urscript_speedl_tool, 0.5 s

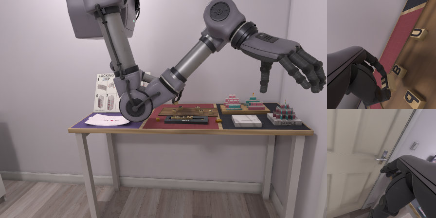R 278 107 478, 32 95 -2, 62 -23 -75, 96, tips 15 -12 123, 26 105 124, 5 106 125, -16 106 122, -40 102 103. L 61 379 1422, -24 94 25, -54 9 -84, 17, tips 14 -23 124, 22 -65 125, 5 -44 63, -12 -43 55, -28 -40 51. Base. Camera 462, -2 29 96, 100 6 0

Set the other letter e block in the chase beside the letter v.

speedl(in_tool([0.000, 0.000, 0.000, 0.00, 0.00, 0.00]), a=5) # right
rq_move(0) # right
set_thumb([0.000, 0.000, 0.000]) # right
set_index([0.000, 0.000, 0.000]) # right
set_middle([0.000, 0.000, 0.000]) # right
set_ring([0.000, 0.000, 0.000]) # right
set_little([0.000, 0.000, 0.000]) # right
speedl(in_tool([0.098, 0.049, -0.040, 0.42, 0.13, 1.19]), a=5) # left
rq_move(250) # left
set_thumb([0.000, 0.000, 0.000]) # left
set_index([0.000, 0.000, 0.000]) # left
set_middle([0.000, 0.000, 0.000]) # left
set_ring([0.000, 0.000, 0.000]) # left
set_little([0.000, 0.000, 0.000]) # left
set_base([0.000, 0.000, 0.000])
